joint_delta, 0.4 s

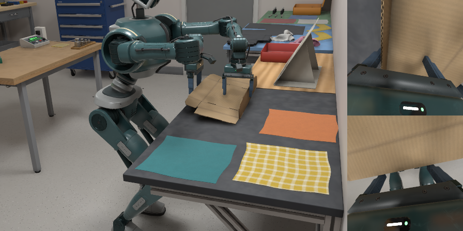R joints 96 16 -94 124 -85 85 -74, 279 -4 826, -1 0 -100, 3 -100 0, 110. L joints 95 13 -97 85 95 -84 -17, 469 2 815, 0 -1 -100, -100 -3 0, 101. Torso joints 251. Base. Camera 809 -1572 1358, -35 86 -37, 93 36 -4

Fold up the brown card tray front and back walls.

R501504500488498502484500 L488496492495504503494498
